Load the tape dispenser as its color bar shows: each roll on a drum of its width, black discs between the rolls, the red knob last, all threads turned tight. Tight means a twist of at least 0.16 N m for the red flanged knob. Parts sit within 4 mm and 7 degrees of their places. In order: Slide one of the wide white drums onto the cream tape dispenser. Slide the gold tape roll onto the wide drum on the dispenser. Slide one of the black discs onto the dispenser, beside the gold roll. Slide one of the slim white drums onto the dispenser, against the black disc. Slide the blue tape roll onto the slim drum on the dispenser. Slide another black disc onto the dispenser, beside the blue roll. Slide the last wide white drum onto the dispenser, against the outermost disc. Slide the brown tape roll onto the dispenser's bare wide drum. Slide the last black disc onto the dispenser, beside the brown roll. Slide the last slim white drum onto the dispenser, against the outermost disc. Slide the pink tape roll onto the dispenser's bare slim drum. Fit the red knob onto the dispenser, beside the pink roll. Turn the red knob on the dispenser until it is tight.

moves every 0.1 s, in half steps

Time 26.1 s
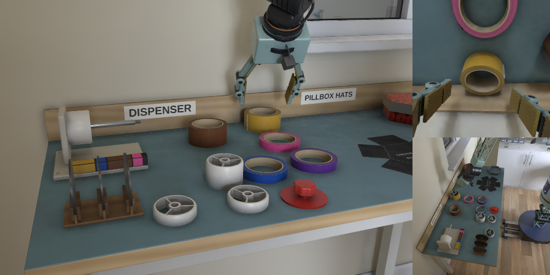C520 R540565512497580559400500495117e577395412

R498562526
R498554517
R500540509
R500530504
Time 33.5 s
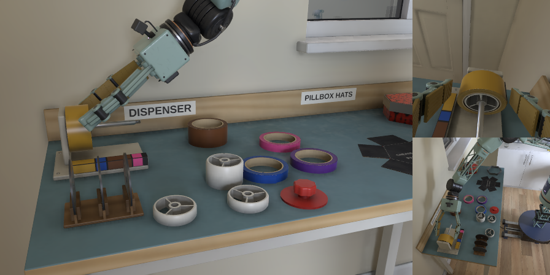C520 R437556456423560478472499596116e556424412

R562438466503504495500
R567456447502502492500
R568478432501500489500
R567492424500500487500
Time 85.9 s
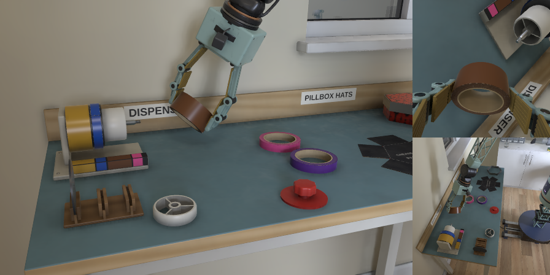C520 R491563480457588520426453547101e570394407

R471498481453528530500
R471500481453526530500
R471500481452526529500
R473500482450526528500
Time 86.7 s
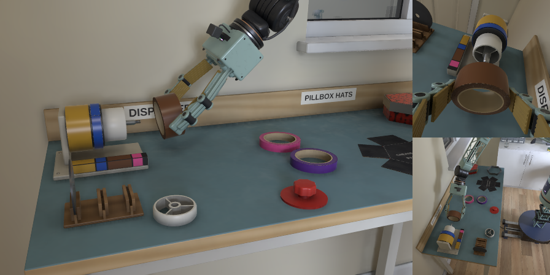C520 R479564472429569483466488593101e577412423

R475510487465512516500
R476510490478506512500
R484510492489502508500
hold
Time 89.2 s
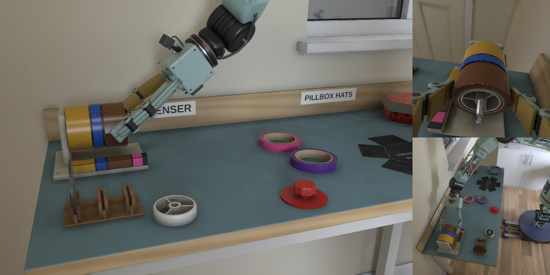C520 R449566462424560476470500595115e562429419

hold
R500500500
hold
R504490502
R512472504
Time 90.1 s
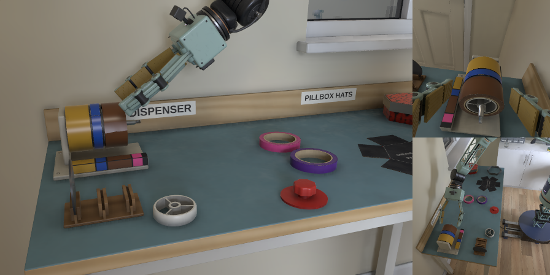C520 R456549462423560479473499596115e568414417

R530426446501504494500
R525446425500502491500
R519468409499500488500
R512484401500498487500
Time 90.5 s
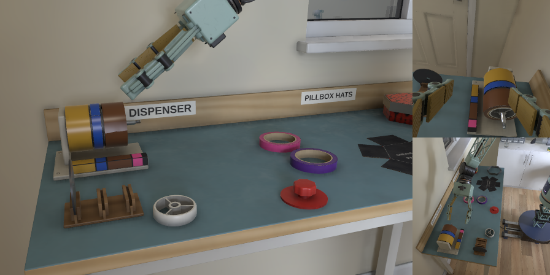C520 R461539445426564483477499597111e570392406

R507496398500498487500
R503506396500496487500
R501514395502494487500
R498522398502494487500
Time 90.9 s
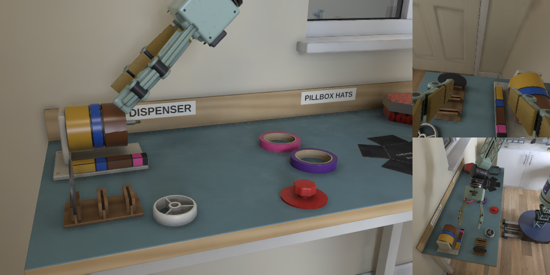C520 R462540423431571484476499597111e566382393

R495532403502494487500
R491544408503494486500
R485554423502494487500
R484560443501494489500
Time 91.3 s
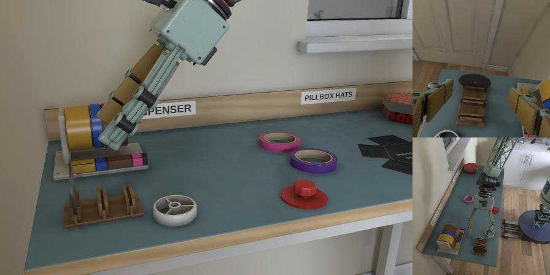C520 R459550405438577483472499596111e557381383

R486556466499496493500
R487542482
R492526494
hold
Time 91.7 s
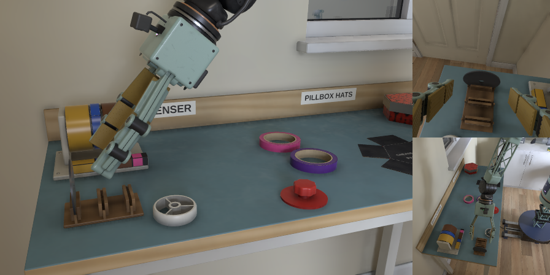C520 R457559401440578482471500596111e550388382

hold
hold
hold
R488520496
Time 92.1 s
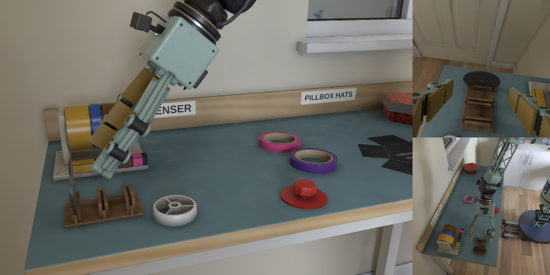C520 R457558401440578482471500596111e550388382

R477540493500498500500
R470554489
R470550489
R472540493
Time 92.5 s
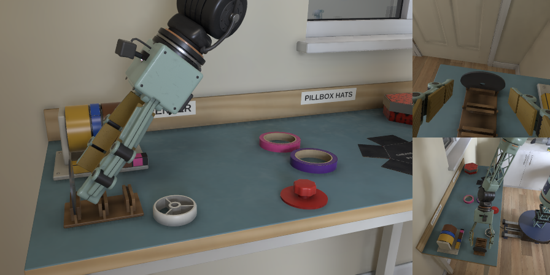C520 R450570399441578481470501595111e544397383

R476532495
R488514496
R496504498
hold
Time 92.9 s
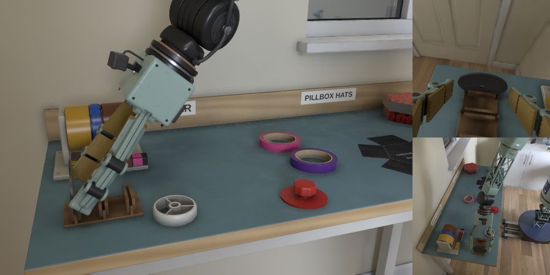C520 R448573398440578481470500595111e541401383

R500500500500500500473
hold
hold
hold
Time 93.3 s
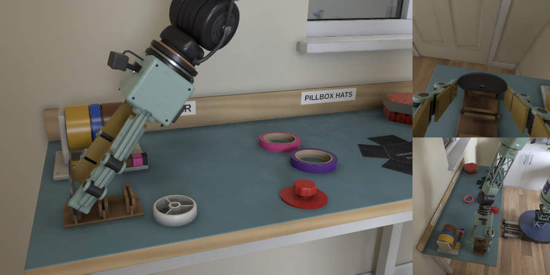C520 R448573398440578481470500595094e541401383

hold
hold
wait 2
R500478500
R500452500
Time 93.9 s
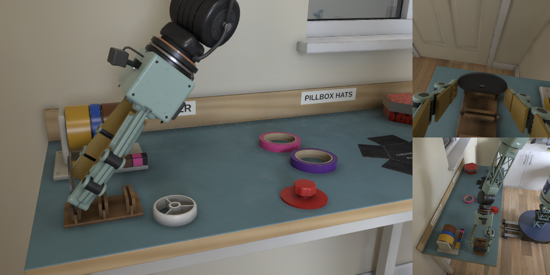C520 R448569398440578481470500595094e542400382

R504426502500500500500
R504414509502500501500
R513410527501498503500
R524416546500498504500
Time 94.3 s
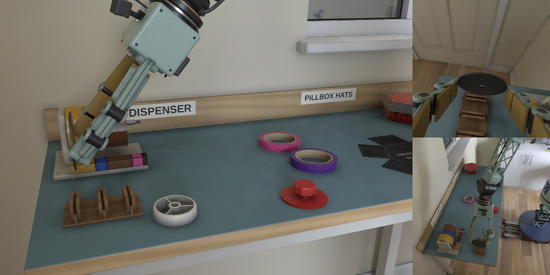C520 R450551402439577483470498595094e549386379

R533444568498500504500
R542470584496502503500
R547496593495502502500
R546510595496502500500
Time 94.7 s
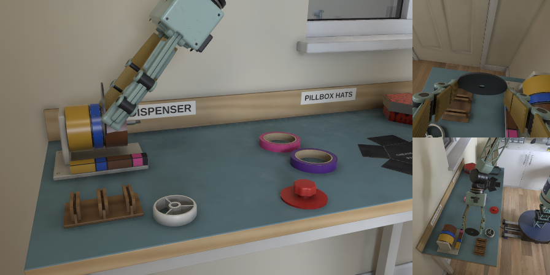C520 R460545421438576481471500596094e560383388

R545518592
R547516593499502497500
R545516592
R543518591501504498500
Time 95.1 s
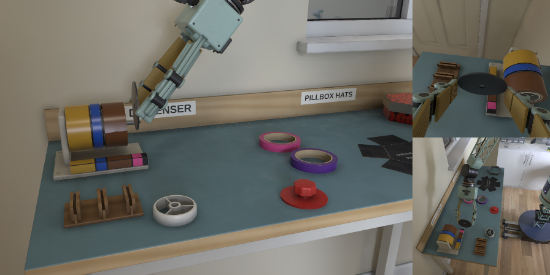C520 R470549441439576480472502596094e567390401

R542522593
R540524594501502498500
R531532594504500497500
R517540590
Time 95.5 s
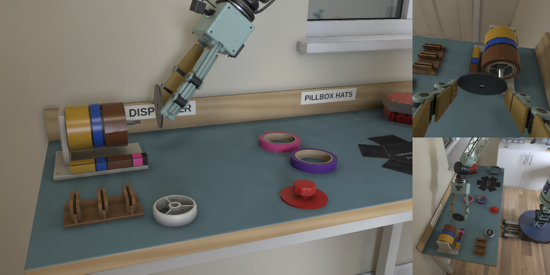C520 R478555462440578480471503596094e574399413

R492548570504498500500
R467550544506498501500
R460542518506500501500
R467524499
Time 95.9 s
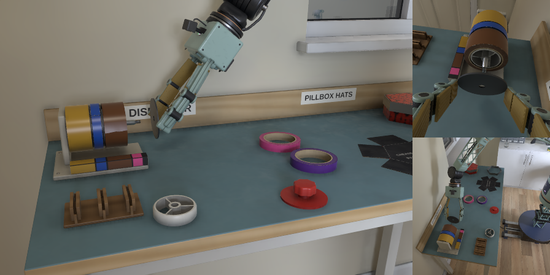C520 R473565470441578479469502595094e571414420

R480508495
R491502495
hold
hold
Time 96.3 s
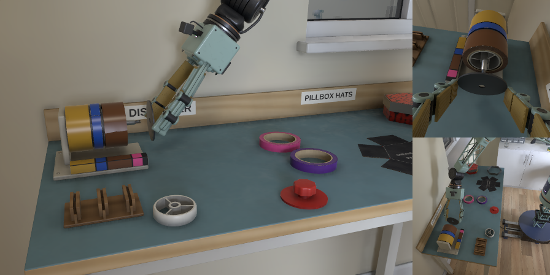C520 R471566469440578481470500595094e570415419

R485500495
R470500489499500502500
R466502487
R471500490502500501500
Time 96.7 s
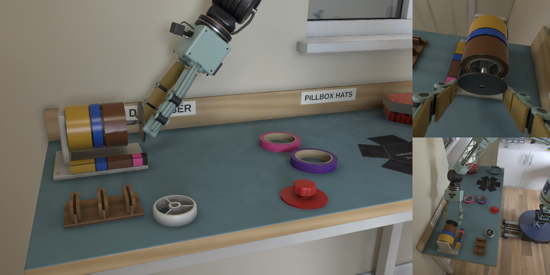C520 R466566467440578481470501595094e567416418

R473498491
R473500491
R477500493
R480500495
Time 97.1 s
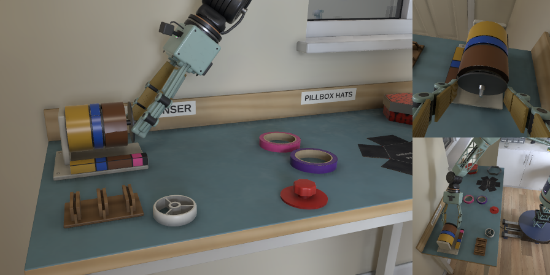C520 R460566466440578481470500595094e564417416

R488500496
hold
hold
hold
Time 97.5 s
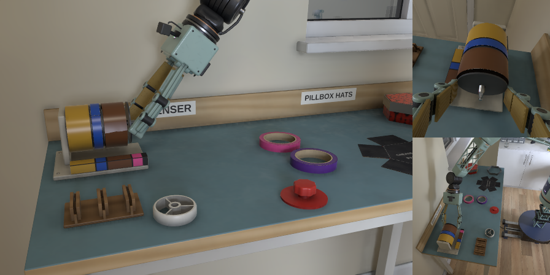C520 R459566466440578481470500595094e563418415

R500502500500500500516
hold
hold
hold
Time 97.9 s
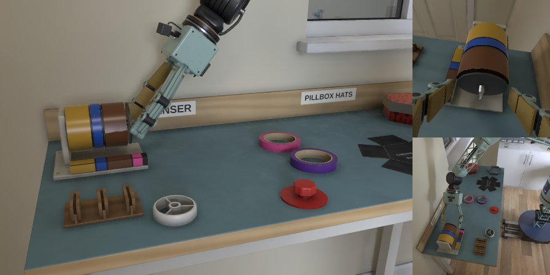C520 R459566465440578481470500595110e563418415

R502496501
R506476501
R513454500503498499479
R525434490515490497500
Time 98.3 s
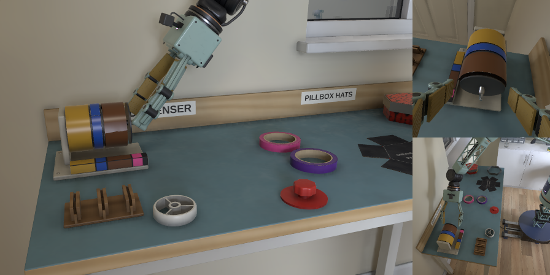C520 R461559466440578482469497595110e564413414

R533426479530480490500
R535438462541472485500
R533460452545466482500
R532480442544460480500
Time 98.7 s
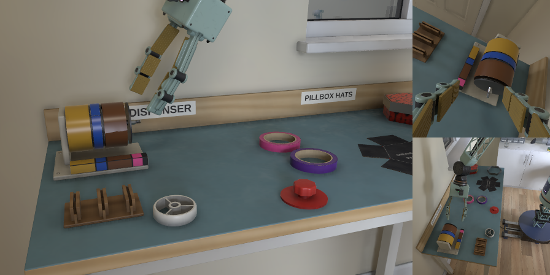C520 R469548457449586496448473581089e566391401

R530490437542458479500
R527498433542456479500
R527502433540454478500
R525500434539454480500
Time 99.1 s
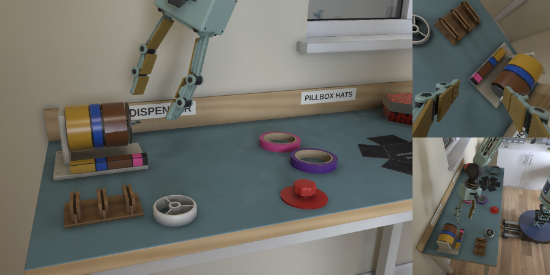C520 R475547443461591510422461548089e563378387

R525502434539454481500
R527502433536452482500
R527504433534450481500
R530506432533450483500
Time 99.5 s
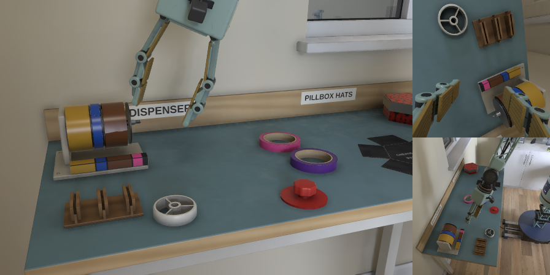C520 R480546429466591522407464505089e559370373

R530506432534450486500
R534506432531448487500
R536508433530448489500
R533506436530448489500
